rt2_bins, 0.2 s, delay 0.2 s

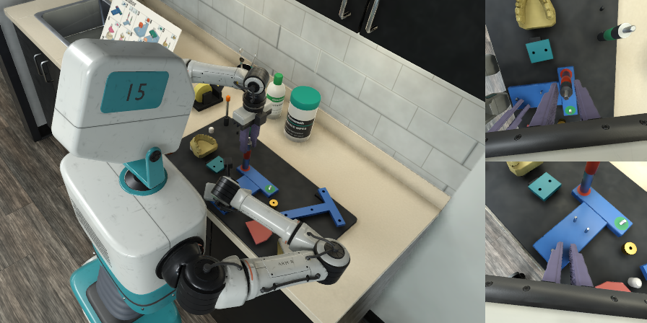R 369 41 40, 42 37 -83, 66 -75 0, 14. L 506 127 131, 0 0 -100, 100 9 0, 33. Base. Camera -187 -547 1073, 49 49 -73, 76 -64 9

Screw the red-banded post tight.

0 128 128 128 128 128 128 228 128 128 128 128 128 128 255 128 128 128
